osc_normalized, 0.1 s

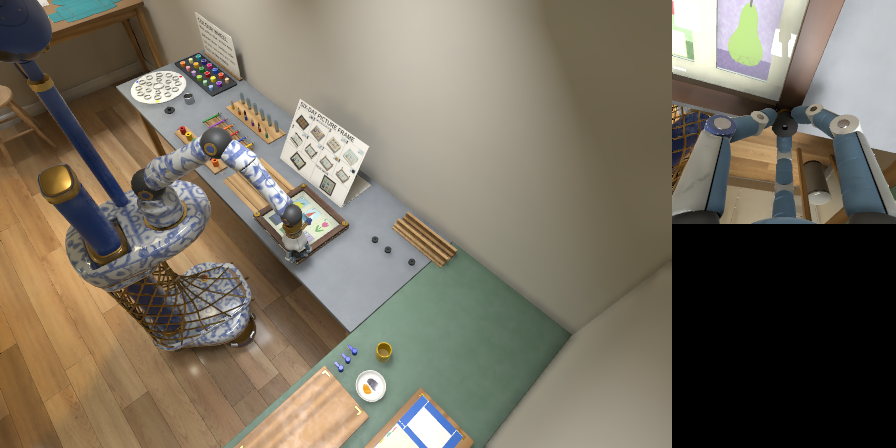R 405 -378 872, 0 1 -100, -13 -99 -1, 20, tips 0 -17 145, 17 8 146, -16 10 146. Base. Camera 67 -1134 2186, 33 49 -81, 82 -57 0

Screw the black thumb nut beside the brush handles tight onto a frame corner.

[0.000, 0.000, 0.000, -0.001, 0.001, -0.195, 0.73, 0.000, 0.000, 0.000, 0.000, 0.000, 0.000, 0.000, 0.000, 0.000, 0.000, 0.000, 0.000]
